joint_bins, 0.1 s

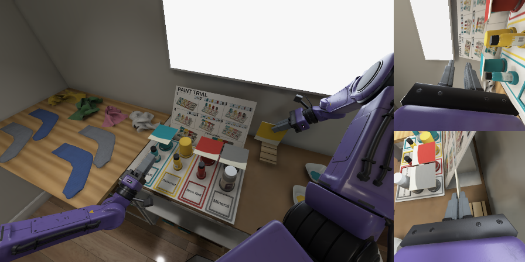R joints 156 41 -54 87 68 -82 74, 398 -591 201, 51 47 -72, 67 -75 -1, 6. L joints 90 31 50 108 -89 64 33, 509 -46 191, 55 -81 19, 30 -2 -95, 26. Torso joints 765. Base. Camera 122 -39 683, 63 -33 -70, -47 -88 0

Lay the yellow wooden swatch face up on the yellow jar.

128 118 126 140 137 116 134 0 126 133 126 139 118 132 114 70 128 128 128 128
